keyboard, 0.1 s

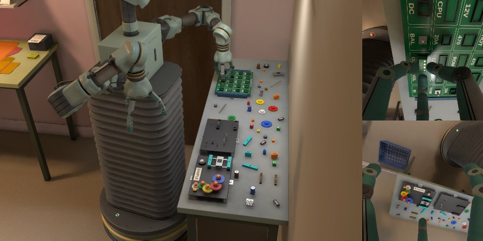R -176 843 1203, 0 100 0, 38 0 93, 142, tips 0 -82 147, 71 41 147, -71 41 147. L 172 1113 1908, 3 100 -3, 94 -2 34, 15, tips 0 16 146, 13 -8 145, -13 -7 145. Base. Camera 1164, -3 59 81, 100 4 0

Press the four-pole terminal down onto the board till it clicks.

L> r1 w1 x4 thumb 0 -1 0 middle 1 0 0
